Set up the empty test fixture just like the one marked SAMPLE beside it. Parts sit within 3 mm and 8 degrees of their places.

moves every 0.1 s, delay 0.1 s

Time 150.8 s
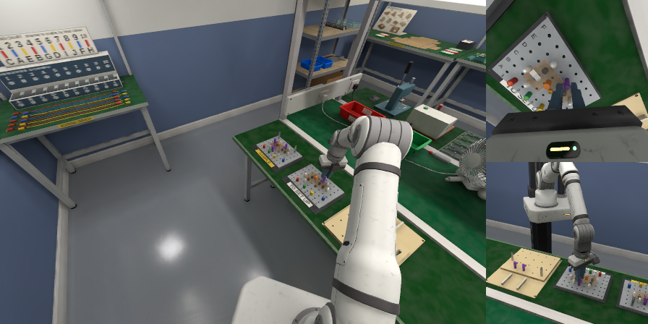C546 R602684406500600500600500502016e577569336

R510490485500496500500
R517494474500493500505
R524497463500491500500
R528499456500489500500
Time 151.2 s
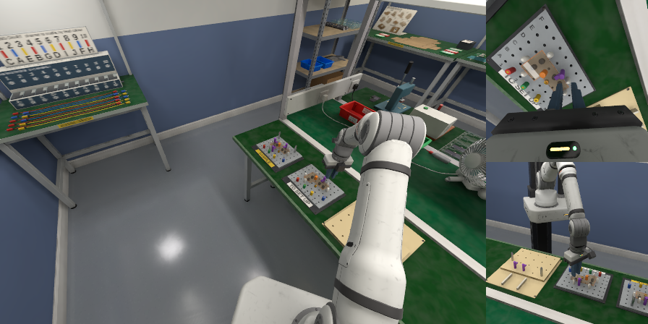C546 R607680399500600500600500508016e580562331

R530500453500488500500
R531499452500488500500
R532499452500488500500
R532500452500488500500
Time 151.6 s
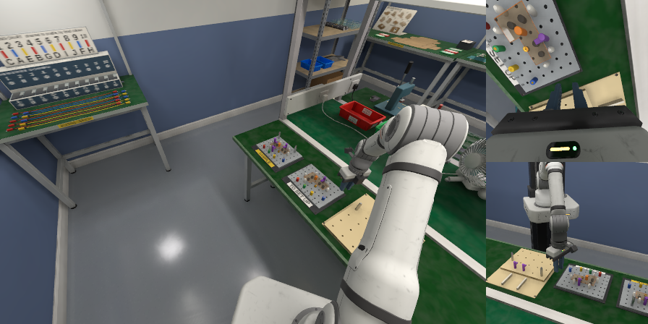C546 R619680380500600501597500525021e588555322

R531500452499488500500
R531500452499488500500
R531500453500489500500
R529502455500489500500
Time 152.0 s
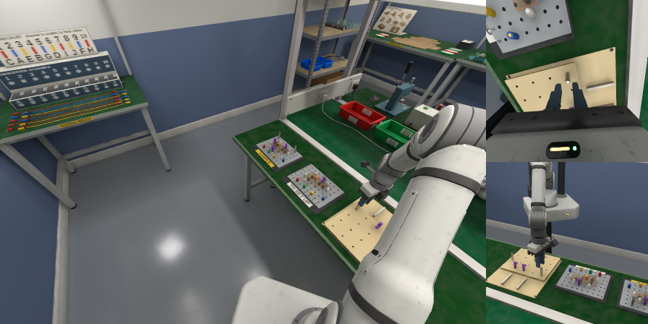C546 R632680361500600500591500541021e596551312

R524504463500491500500
R517506472499493500500
R510508484
R505507493499498500500
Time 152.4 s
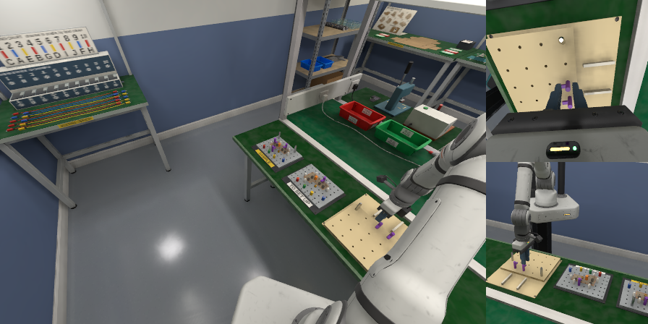C546 R641682347499600500586500551021e601550307

R502505498
R501503500
hold
hold
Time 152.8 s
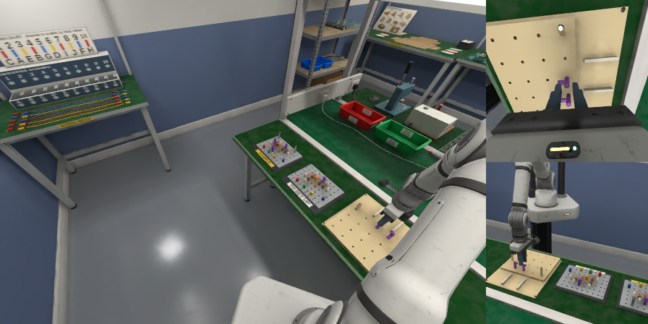C546 R641684346499600500586501552021e602552307

hold
R499502500
R499505499
R499508499
R500509500
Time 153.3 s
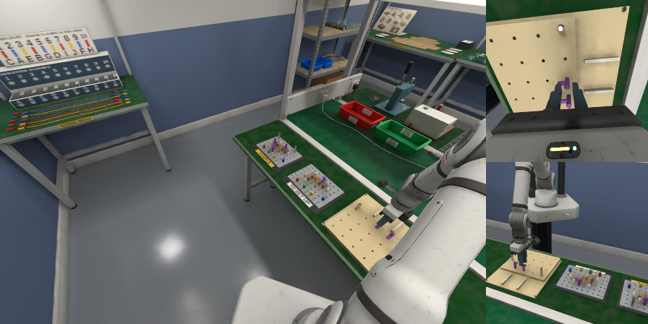C546 R641686346499600500586501552021e603552308

R500508500
R500505500
hold
hold
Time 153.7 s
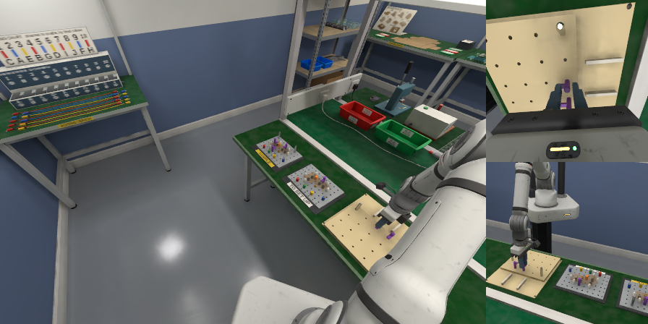C546 R641688346499600500586501552021e603554309

R500500500501500499479
hold
R500500500500500500500
hold
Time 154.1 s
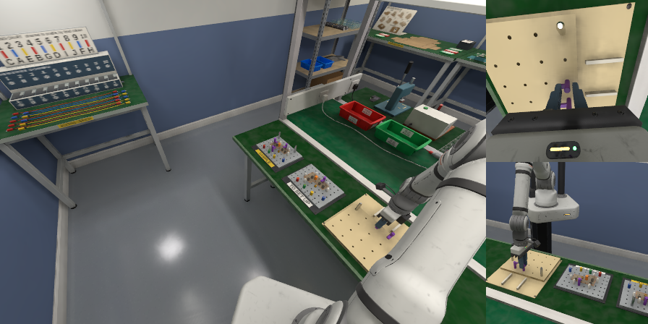C546 R641689346500600500586500552014e603554309

hold
hold
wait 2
R500497500
R500494500
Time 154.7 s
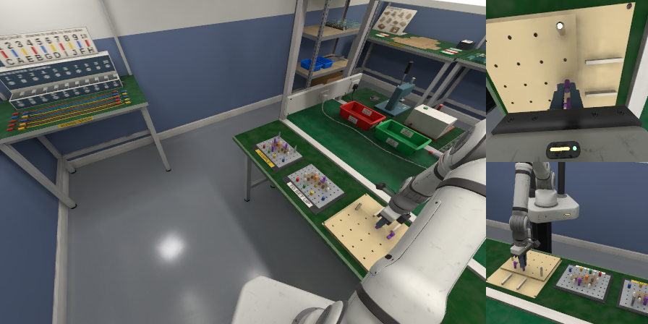C546 R641688346500600500586500552011e603554309

R500489500
R499485500500501500500
R496484503500506500500
R491486507500513500500
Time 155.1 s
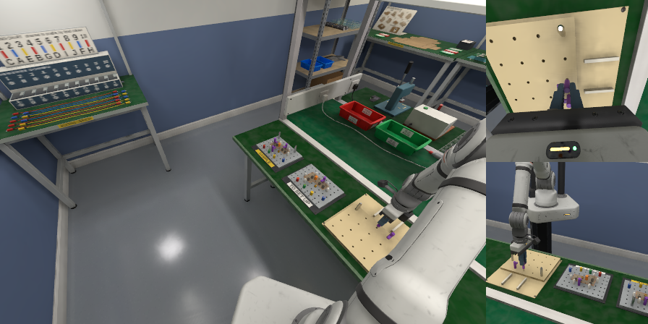C546 R641683347500600500587500549011e601550307

R485490514500523500500
R479494519500531500500
R475498523500536500500
R473499524500539500500
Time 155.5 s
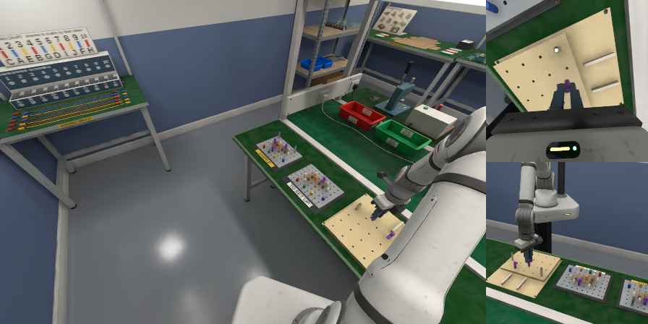C546 R633680354500600500599500512011e596549310

R473500524500540500500
R473500524500541500500
R473500525500541500500
R473500525500541500500
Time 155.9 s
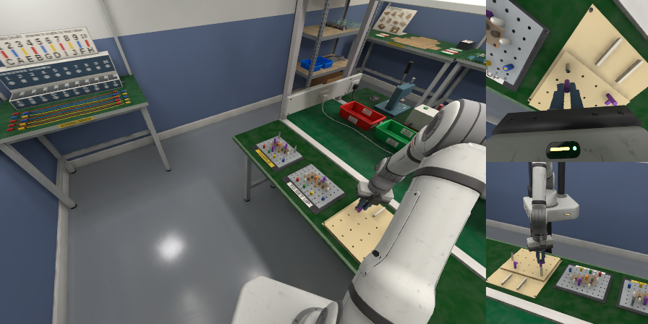C546 R622680364500600500590500457011e589549315

R473500525500541500500
R473500524500541500500
R473500525500541500500
R473500525500541500500
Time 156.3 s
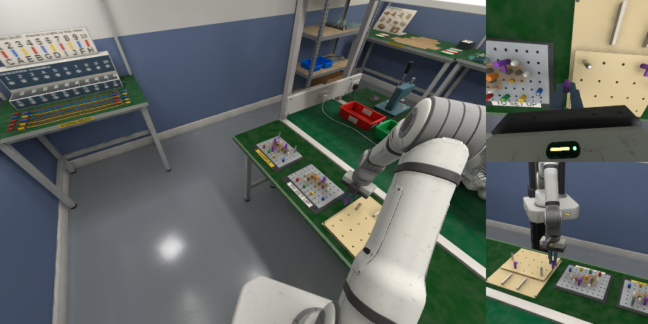C546 R611680374500600500553500415011e583551321

R473500524500541500500
R473499524500541499500
R472500524500541499500
R473500525501541500500
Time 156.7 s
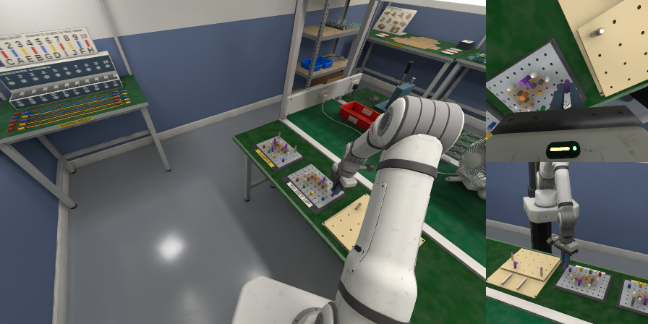C546 R600680384500600499499499400011e576553326

R473500525501541500500
R473499525500541500500
R473500525500541500500
R474500523500540500500
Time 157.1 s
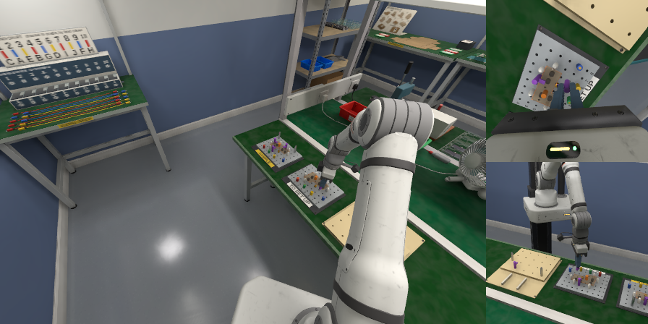C546 R589680394500600500445500417011e570557330

R477501520500535499500
R481502517500528499500
R488505512501518500500
R494506506501510500500
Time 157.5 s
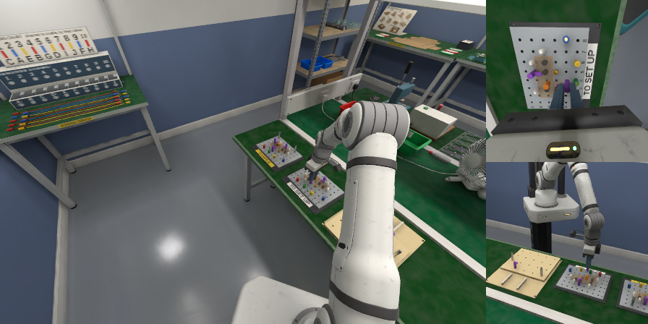C546 R582681401500600500417500445011e566560334

R498508501
R499507500500501500500
R500505500
R500503500
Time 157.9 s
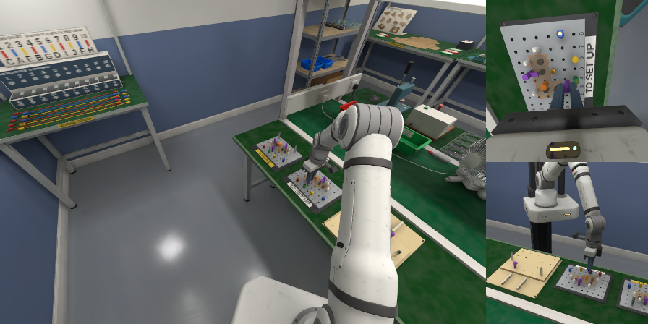C546 R581684401500600500415500448011e566562335

hold
hold
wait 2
R501500500
R503501501
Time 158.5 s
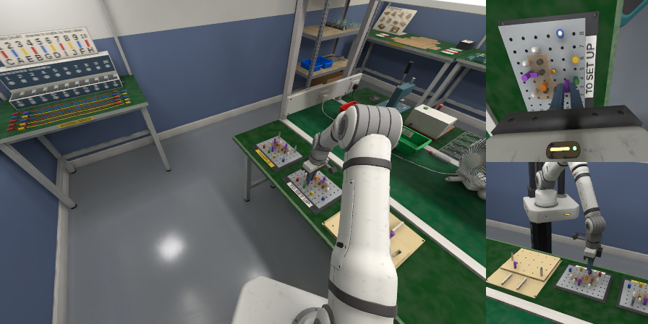C546 R581685401500600500415500448011e566562335

hold
R502501501
R500501501
R500502500
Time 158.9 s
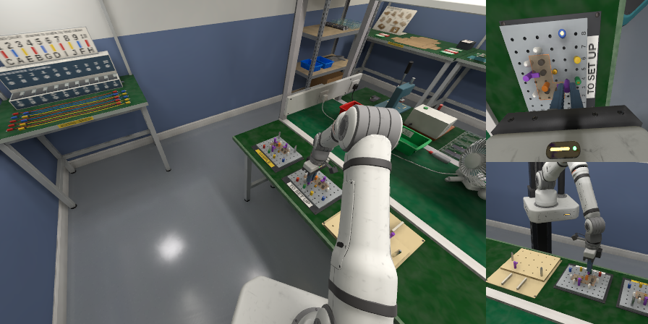C546 R582685402500600500415500448011e566563336

R500503500
R500504500
R500505500
R500505500
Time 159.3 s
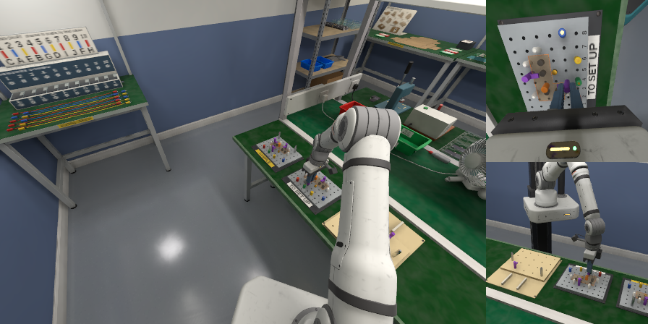C546 R582687402500600500415500448011e566564336

R500505500
R500504500
R500503500
hold
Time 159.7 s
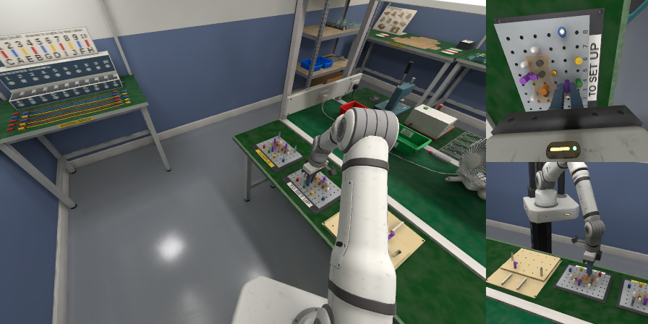C546 R582689402500600500415500448011e566565337

hold
R500501500500500500510
R500501500500500500505
hold
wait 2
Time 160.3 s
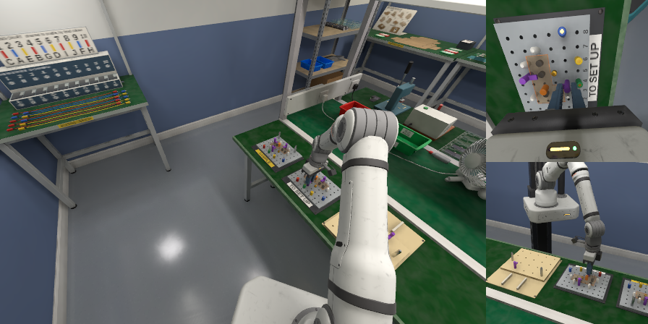C546 R582689402500600500415500448016e566565337

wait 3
R500497499
R500494499
R500489500
R500486500
R502486498
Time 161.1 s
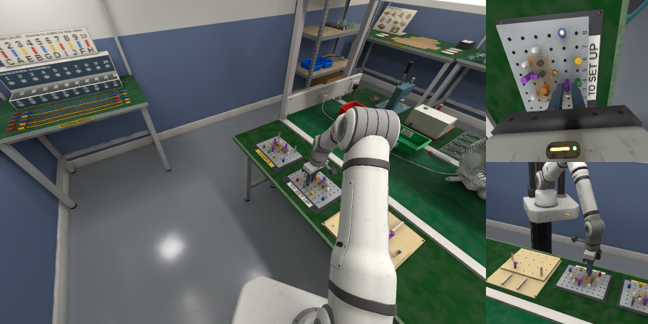C546 R582686402500600500415500448016e566563336

R505488495
R513493487
R521496479
R530499469
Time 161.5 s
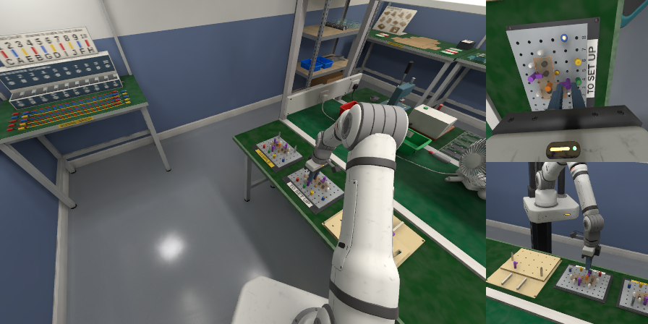C546 R584682400500600500415500448016e567560333

R536500464500501500505
R539500460
R540499460
R539499460
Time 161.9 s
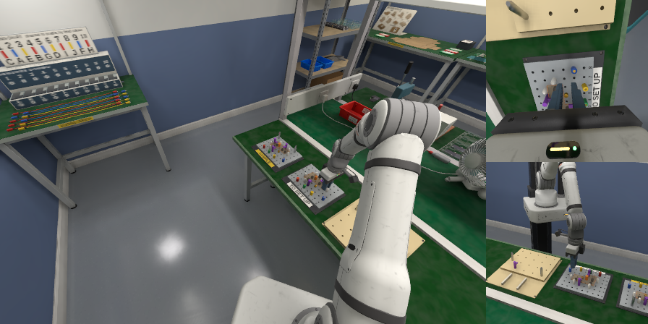C546 R600682384500600500414500448021e578553325

R539500460
R539500460
R540500460
R540499460
